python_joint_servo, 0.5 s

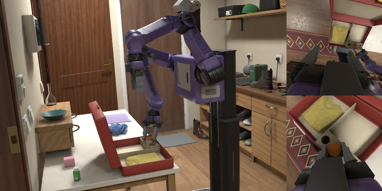R joints 118 -9 38 119 2 37 -58, 377 92 65, 36 52 -77, 82 -57 0, 48. L joints 162 -19 -28 99 51 -88 -5, 472 322 385, 0 0 -100, 0 -100 0, 94. Torso joints 708. Base. Camera 752 1616 619, -22 -95 -20, -97 24 -7
right.servo_j([2.063, -0.158, 0.662, 2.075, 0.043, 0.644, -1.020])
right.gripper.move(0.048)
left.servo_j([2.826, -0.326, -0.483, 1.730, 0.896, -1.538, -0.079])
left.gripper.move(0.094)
torso.move(0.708)
base.move(0.000, 0.000, 0.000)

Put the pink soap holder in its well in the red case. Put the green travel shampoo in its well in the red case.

right.servo_j([2.137, -0.148, 0.688, 2.111, 0.096, 0.610, -1.015])
left.servo_j([2.827, -0.327, -0.483, 1.732, 0.896, -1.538, -0.079])
